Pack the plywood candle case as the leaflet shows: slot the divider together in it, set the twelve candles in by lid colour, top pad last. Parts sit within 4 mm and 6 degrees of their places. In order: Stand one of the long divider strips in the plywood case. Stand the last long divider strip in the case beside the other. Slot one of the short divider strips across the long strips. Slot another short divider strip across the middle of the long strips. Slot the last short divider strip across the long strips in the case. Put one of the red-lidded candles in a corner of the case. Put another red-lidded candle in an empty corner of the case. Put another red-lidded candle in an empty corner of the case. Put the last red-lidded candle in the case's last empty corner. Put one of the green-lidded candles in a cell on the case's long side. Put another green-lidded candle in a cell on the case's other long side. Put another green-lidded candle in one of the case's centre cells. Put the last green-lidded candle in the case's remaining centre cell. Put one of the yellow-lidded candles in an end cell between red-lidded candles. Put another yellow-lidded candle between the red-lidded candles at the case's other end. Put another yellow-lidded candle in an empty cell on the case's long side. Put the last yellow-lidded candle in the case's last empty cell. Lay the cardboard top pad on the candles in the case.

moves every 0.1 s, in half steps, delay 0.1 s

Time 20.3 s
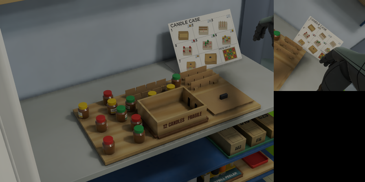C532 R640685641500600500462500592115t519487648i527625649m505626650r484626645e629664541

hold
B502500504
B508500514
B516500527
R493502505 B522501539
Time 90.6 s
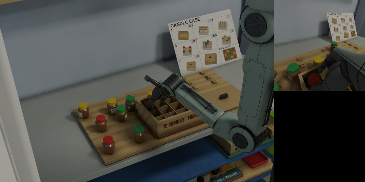C532 R505729596450584520538500592025t520525649i520586650m508552583r487549575e582696492

R478468493500492500500t500495500
R458480488500484500500i500504500m500501503r500500502
R437496479501476498500
R417506471501470498500m500500501
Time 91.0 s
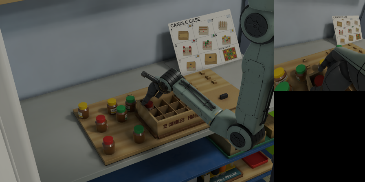C532 R498723593449584516530500596032t519521649i520591650m508553589r487548579e580696494

R406506469500464500500
R400506468498462499500
R400504468498462499500
R400504468500462500500
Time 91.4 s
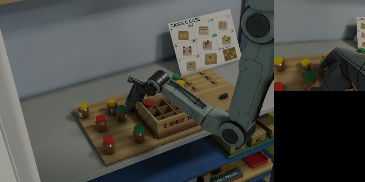C532 R477725586448585502504500600033t519520649i520592650m508552590r487548580e574696498

R403504467500462500500
R412504471500466500500
R423504475500472500500
R447502483500480500500
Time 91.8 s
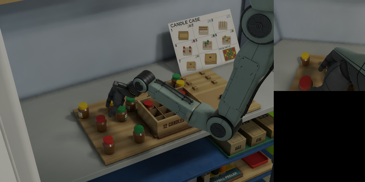C532 R456726579450586489477500597033t520520649i520592650m508552590r487548580e565694505

R469500490499488502500
R487500494499494502500
hold
hold
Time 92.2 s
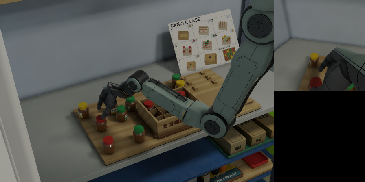C532 R450726576451586484469500595033t520520649i520592650m508552590r487548580e560692508

hold
R500508500t500502500i500498500
R502518501t500503500
R503526499t500508499i500493499m500500498r500501498
R503528499t500502500i500497500m500500501r500501500
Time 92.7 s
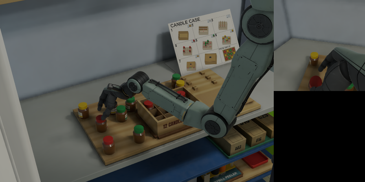C532 R450728576451586484469500595031t520522649i520591650m508552589r487548580e560692507

R500526500500502500500t500504500i500495500m500500501r500500501
R499520502i500497500m500500501
R500512500t500503500i500495500
R500504500t500504500i500495500
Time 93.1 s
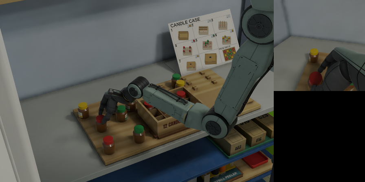C532 R451734576451586484470500595023t520526649i520586650m508552590r487548580e561693507

Rt500504500
Rt499500500i500501500
Rt500504499i500494499m500500499r500500499
Rt500510498i501488497m500500496r500500496
R500498500t501515497i502484496
R500486500m500500496r500500496
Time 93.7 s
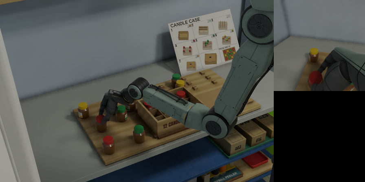C532 R451734576451586485470500595019t519529648i520583650m508552588r487548579e561693507

R500468500t502515497i502485497m500500496r500500497
R500438500m500500496r500500497
R507414500500498500500m500500496r500500497
R524410499500490500500m500500496r500501497
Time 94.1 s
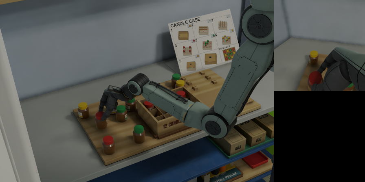C532 R451727576451586485470500595018t519529649i520581650m508552583r487548574e560693507

R545422500500482500500
R571448500500470500500m500500497r500501497
R591474498500462500500
R604492497497458501500m500501497r500501497
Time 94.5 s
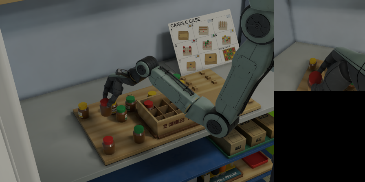C532 R460711576453586479458499591018t519529649i520581650m508552579r487549571e564693508

R605500498497458501500
R604502497500456500500
R604502497500456500500r500502499
R605502498498456499500
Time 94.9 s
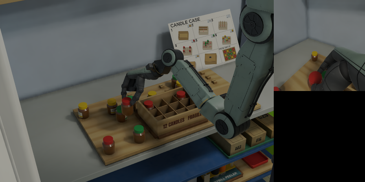C532 R483710574462586466432499573019t519529649i520581650m508553576r487550568e572694507

R604504497498458499500
R595502496498460499500
R580502496498466499500
R556500497498476499500
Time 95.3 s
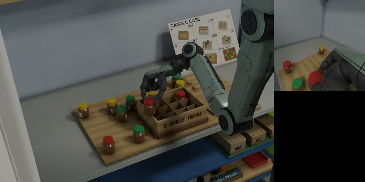C532 R505711573473586456413499550019t519529649i520581650m508553576r487552567e576694511

R534500498499484497500
R517500499
R506500502498496499500
hold
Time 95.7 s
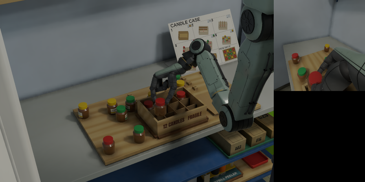C532 R514711572480586453408499538019t519529649i520581650m508553576r487552567e577694514

hold
R500508500497500498500
R498518499495500497500
R498532499
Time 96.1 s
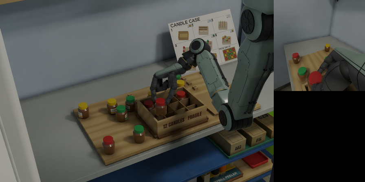C532 R514712573480585452407500538019t519529649i520581650m508553576r487552567e577693515

R498542499498502499500
R500546500
R502546501500500500500
R503546502
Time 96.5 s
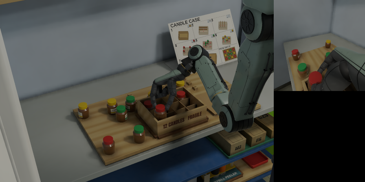C532 R514720572481584450408502538019t519529649i520581650m508553576r487552567e577694513

R502546504
R501536503
R500526500t502511497i502489497
R501514498t501504499i501496499
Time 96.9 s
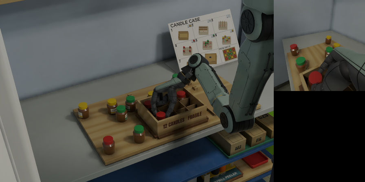C532 R514730573481584450407502538019t519529649i520581650m508553576r487552567e577694512

R500506500t500499500i500501500
hold
hold
Rt500499500i500501500
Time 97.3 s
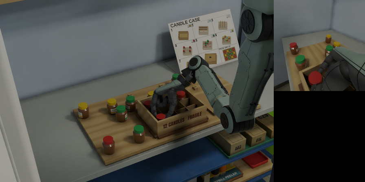C532 R514732573481584450408502538022t519527649i520583650m508553576r487552567e577694512

Rt500498500i499503500
Rt500497500i499504500
Rt500497500
R500498500t500499500m500499503r500499502
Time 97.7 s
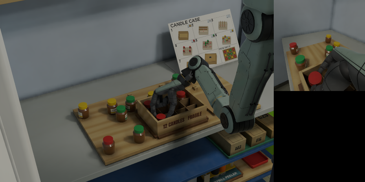C532 R514732573481585450408502538026t519525649i519586650m508553576r487552567e577694512

R502494504t500501500m500499507r500497507
R503486507m500498509r500497508
R502478504m500499508r500498508
R500474500t500499500i500502500m500500507r500499506
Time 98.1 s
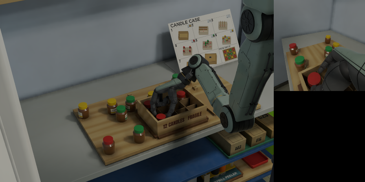C532 R515730574481585450408502538025t519525649i519587650m508552583r487549574e577694512

R493468496501502498500t500495500i500505500m500501504
R485466490506504494500
R469480478514508490500m500501501r500500501
R452494467518514486500
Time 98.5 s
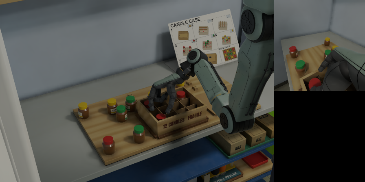C532 R512723573483587454409503540031t519521649i519591650m508552588r487548579e577694512

R440500460521516482500m500500501
R437502458523516482500
R438502459523518482500
R442500461522518483500
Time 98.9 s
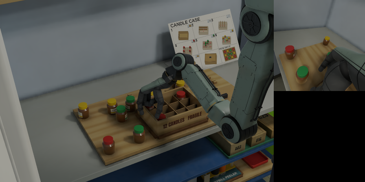C532 R500724565491595470415508552033t519520649i519592650m508552589r487548580e577696502

R443502462522516483500
R445502463522514483500
R445502463521514485500
R442502464521516485500
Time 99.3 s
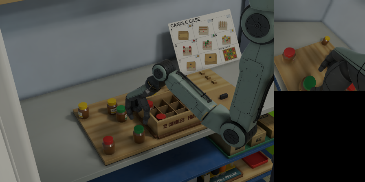C532 R488725557502599487423510564033t519520649i519592650m508552589r487548580e575696498

R441504463521516482500
R439504462522516481500
R436504460524516480500
R429504455525518478500
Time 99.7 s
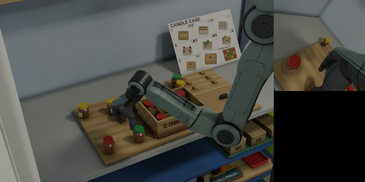C532 R475725550515599503434508574033t519520649i519592650m508552589r487548580e567695498

R425504453527520479500
R432504457524518480500
R444504465521514482500
R463502477515510488500
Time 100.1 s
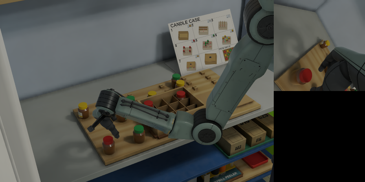C532 R461726541532593518446502584033t519520649i519592650m508552589r487548580e548690496

R480500487509506494500
R493500496
hold
R500500500
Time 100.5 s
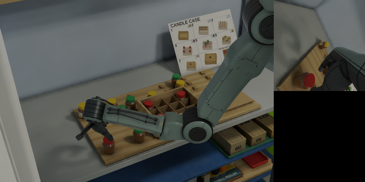C532 R457726538537590522449500586033t519520649i519592650m508552589r487548580e539686495

hold
R500502500t500503500i500497500
R501510498t501504500i501495500
R501520498499500502500t500501500i500499500
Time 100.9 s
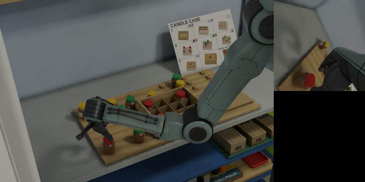C532 R457727538537590522449500586031t519521649i519591650m508552589r487548580e539687495

R501526498t500501500i500499500
R501528498t500502500i500497500
R501524498t500504500i500494500
R500518500t500505500i500494500
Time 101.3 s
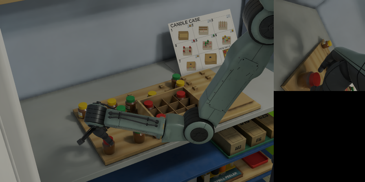C532 R457732538536591522449500586027t520524649i520588650m508552589r487548580e540687494

R500510500t500505500i500494500
R500504500t500504500i501493500
Rt500500499i500497500
Rt500506499i501492498m500500499r500500499
Rt501512497i502487496m500499496r500500496
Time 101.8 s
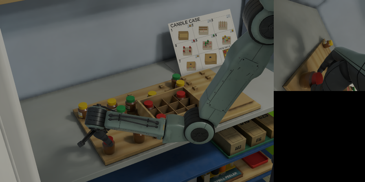C532 R457734538536591522449500586021t519527649i520583651m508552589r487548580e541687494

Rt501516497i502484496
R500496500m500500496r500500496
R500484500m500500496r500500497
R500464500m500500496r500500497
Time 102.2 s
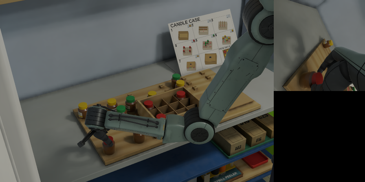C532 R457734538536591522449500586019t519528648i520581650m508551585r487548576e541687494

R502436501m500500496r500500497
R507414504m500500496r500501497
R524412515498506499500
R544424528498512499500m500500497r500501497
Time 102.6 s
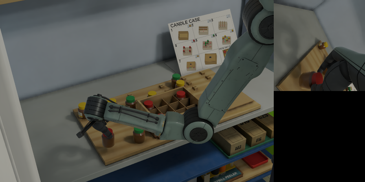C532 R457722538535591522449499586019t519528648i520581650m508552580r487549572e540687495

R569452541501520498500
R590476552501526498500m500501498r500501498
R600492558499526497500
R602498559499528497500m500502499r500502499
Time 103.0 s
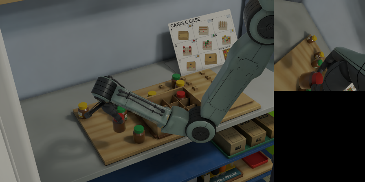C532 R471710546537591516461500592019t519528648i520581650m508552577r487550569e544689497

R602502559501528498500
R602502559502528497500
R602502559500528496500
R604502560501528498500
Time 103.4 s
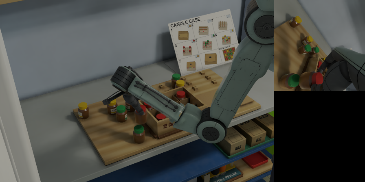C532 R494710559540591508480500598020t519528648i520581650m508554576r487552568e555692500

R604502560501528498500
R604500560501528498500
R604500560502528497500
R603502558502528497500
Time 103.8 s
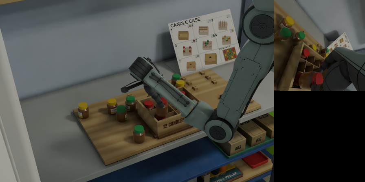C532 R516710571541591499501501600020t519528648i520581650m508554576r487552568e563694503

R603502558501528498500
R600500558501528498500
R590500552502524497500
R575500542502520497500
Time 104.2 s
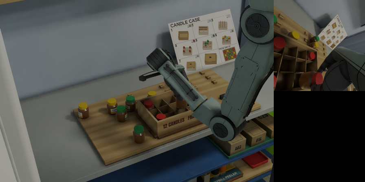C532 R538711583540591490522501598020t519528648i520581650m508554576r487552568e568694505

R550500529501514498500
R529500518501508498500
R514500509
hold
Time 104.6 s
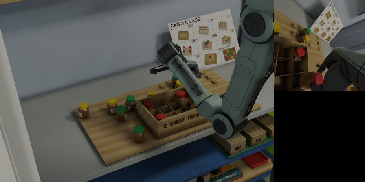C532 R550711590539591486533501595020t519528648i520581650m508554576r487552568e569694508

hold
R502510497
R504520493503500499500
R504532493
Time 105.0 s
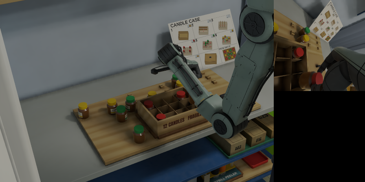C532 R551712590540591486533500594020t519528648i520581650m508554576r487552568e570694507

R502542497
R500546500t502516497m500500499
R499546502
R499546502
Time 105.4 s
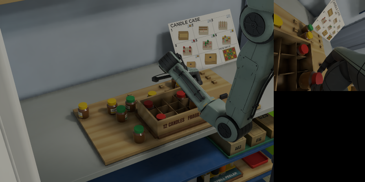C532 R551720589540591487533499594020t520528649i520581650m508554576r487552568e573695504

R497544501
R497534501
R498526499t501511497i502488497
R500514500499500502500t500504499i500496499
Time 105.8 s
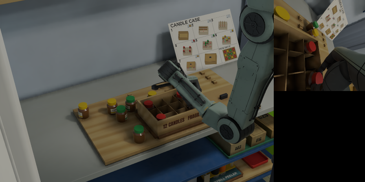C532 R551730590540591487533499594020t520529649i520582650m508554575r487552568e574695502

R500506500t500499500i500501500
hold
R500500500t500499500i500501500
hold
Rt500497500i499503500
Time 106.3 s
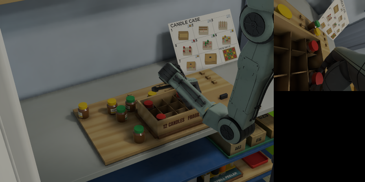C532 R551732590539591486533500594024t520526649i520584650m508554575r487552568e574695502

R500498500t500497500
R497494501
R493488503i500502500m500499502r500499502
R494478501m500499503
R497470501m500499507r500498506
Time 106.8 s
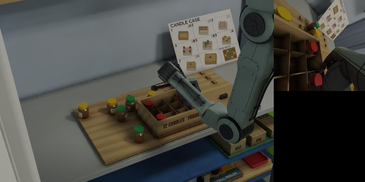C532 R550730590540591486533500594027t520524649i519587650m509553576r487551569e574695502

R497466508500496500500t499497500i500504500m500500507r500498507
R498468518499490502500m499500507r500498508
R495480537498480503500m499500507
R490492557500470504500t500499500r500500503
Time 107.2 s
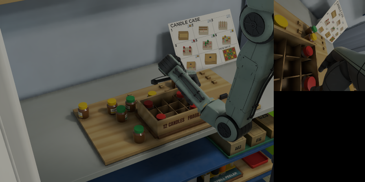C532 R549723593539591488527501596031t519521649i519591650m508553585r487548577e572695504

R488498575498460506500r500500502
R486500586497454508500m500500502
R487500589498452511500
R487498589500452512500
